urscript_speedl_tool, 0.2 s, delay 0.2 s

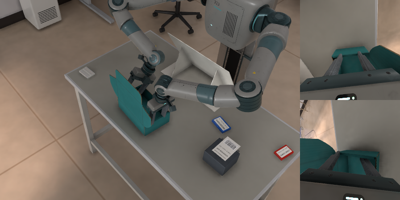R -105 1223 1127, -55 80 -24, 74 60 31, 84. L 44 1196 954, -9 99 12, -79 1 -62, 63. Base. Camera 1285, 0 75 67, 100 -1 0

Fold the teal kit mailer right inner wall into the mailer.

speedl(in_tool([0.004, 0.008, -0.064, -0.59, -0.04, -0.07]), a=5) # right
rq_move(102) # right
speedl(in_tool([-0.010, -0.009, -0.017, 0.00, 0.00, 0.00]), a=5) # left
rq_move(128) # left
set_base([0.002, 0.000, 0.00])
